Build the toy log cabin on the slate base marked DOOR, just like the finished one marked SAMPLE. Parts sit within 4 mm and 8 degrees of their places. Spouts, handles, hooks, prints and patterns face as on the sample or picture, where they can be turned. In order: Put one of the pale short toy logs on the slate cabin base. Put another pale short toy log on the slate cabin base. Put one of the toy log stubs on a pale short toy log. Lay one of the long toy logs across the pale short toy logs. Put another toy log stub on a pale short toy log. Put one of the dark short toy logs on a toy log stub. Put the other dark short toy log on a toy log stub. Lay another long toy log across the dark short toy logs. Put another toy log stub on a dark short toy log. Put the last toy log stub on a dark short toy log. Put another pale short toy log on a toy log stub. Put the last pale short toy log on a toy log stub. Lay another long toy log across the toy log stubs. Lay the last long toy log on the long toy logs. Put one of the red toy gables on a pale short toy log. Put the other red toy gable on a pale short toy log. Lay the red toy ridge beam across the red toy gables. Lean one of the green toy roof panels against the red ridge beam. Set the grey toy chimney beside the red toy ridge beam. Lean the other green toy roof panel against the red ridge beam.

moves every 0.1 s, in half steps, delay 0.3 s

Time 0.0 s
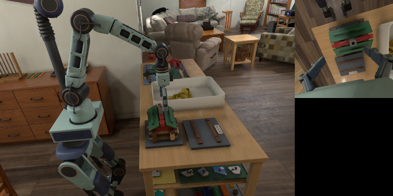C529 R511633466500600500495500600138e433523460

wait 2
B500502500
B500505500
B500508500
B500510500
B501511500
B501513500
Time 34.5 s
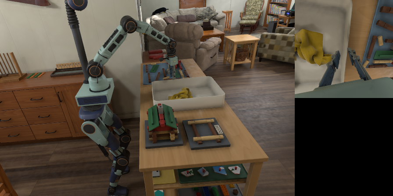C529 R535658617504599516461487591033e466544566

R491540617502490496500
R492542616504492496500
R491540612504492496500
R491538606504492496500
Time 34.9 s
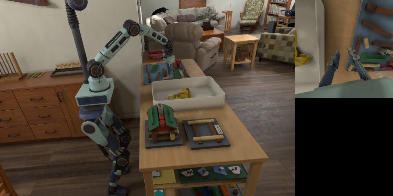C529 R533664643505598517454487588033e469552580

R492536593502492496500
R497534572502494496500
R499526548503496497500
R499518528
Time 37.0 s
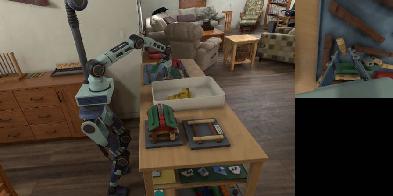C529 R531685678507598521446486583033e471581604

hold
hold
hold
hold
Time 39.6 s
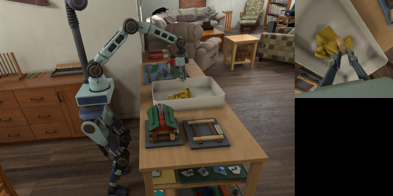C529 R555653582510599503545493589023e469547565

R526498380497536497500
R528496379497536497500
R528502382497534497500
R528506379496534496500
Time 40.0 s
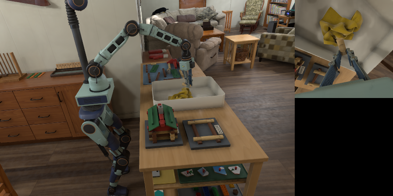C529 R562653556511599498567494574023e473550557

R526518383496536496500
R526530383497536494500
R526540386497534494500
R526542389496534493500
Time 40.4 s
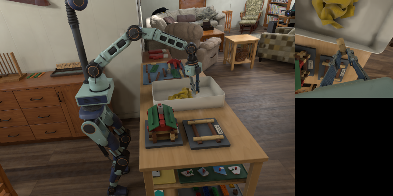C529 R568653530512599493584493553023e478556549

R526544394496534493500
R525540404499532493500
R517538423499526493500
R514536445497520494500
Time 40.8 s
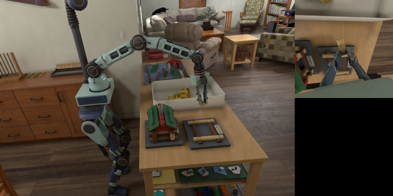C529 R574660505512599488595491529023e484570539

R511528468497512497500
R506520483499506499500
R502508493
hold
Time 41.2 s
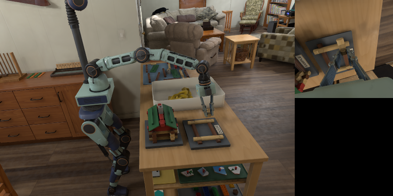C529 R578669488514598485599487509023e488586529

hold
hold
R501512499500502500500
R501524499
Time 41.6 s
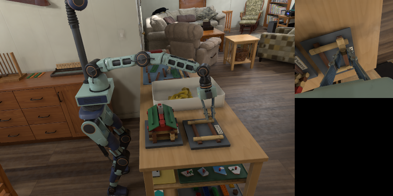C529 R579672485514598484599487506023e488590528

R501530499
R501526499
R500520500
R500516500
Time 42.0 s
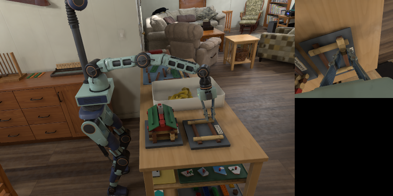C529 R579674485514598484599487505023e489592527

hold
R500502500
hold
hold
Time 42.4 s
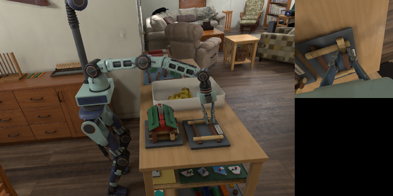C529 R579679485514598484599487505023e489595527

R500502500500500500510
hold
hold
hold
R497488503
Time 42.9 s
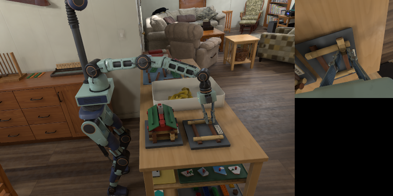C529 R579679485514598484599487505023e489595527

R494468508
R485452528
R473450556501500501500
R462456584503500503500
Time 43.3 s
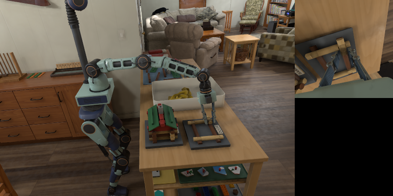C529 R579678485514598484599487505033e489593527

R453464601503500503500
R448472608503500503500
R448474611504500504500
R450474612
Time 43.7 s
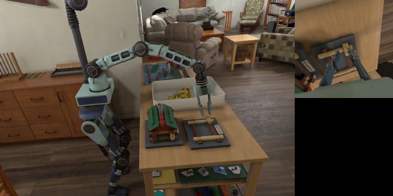C529 R574668496514598485599487505033e486574537

R450474612503500506500
R448478611503500506500
R448486614504500504500
R450492615504500504500
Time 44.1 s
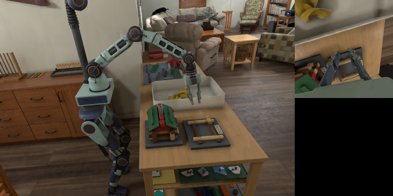C529 R562662520513598487599488505033e477556552

R450498615
R448502614503498506500
R447502615504498504500
R448500614
